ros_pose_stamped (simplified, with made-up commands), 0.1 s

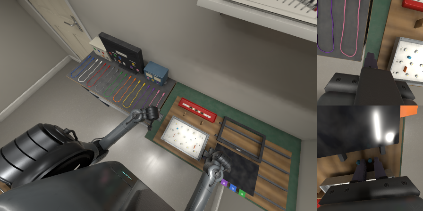R 345 -275 41, 0 0 -100, -100 -10 0, 25. L 373 162 120, 25 3 -97, 10 -100 0, 0. Base. Camera 206 32 868, 30 21 -93, 58 -82 0
right_pose: {position: {x: 0.3448, y: -0.2751, z: 0.0407}, orientation: {x: -0.740, y: 0.672, z: 0.000, w: 0.001}}
right_gripper: {position: 0.0249}
left_pose: {position: {x: 0.3727, y: 0.1619, z: 0.1202}, orientation: {x: -0.991, y: -0.047, z: -0.126, w: 0.007}}
left_gripper: {position: 0.0000}
base: {forward: 0.0000, left: 0.0000, turn_left: 0.000}

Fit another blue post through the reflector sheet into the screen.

right_pose: {position: {x: 0.3455, y: -0.2750, z: 0.0286}, orientation: {x: -0.740, y: 0.672, z: 0.000, w: 0.002}}
left_pose: {position: {x: 0.3724, y: 0.1619, z: 0.1201}, orientation: {x: -0.991, y: -0.047, z: -0.126, w: 0.007}}
base: {forward: 0.0001, left: 0.0000, turn_left: 0.000}
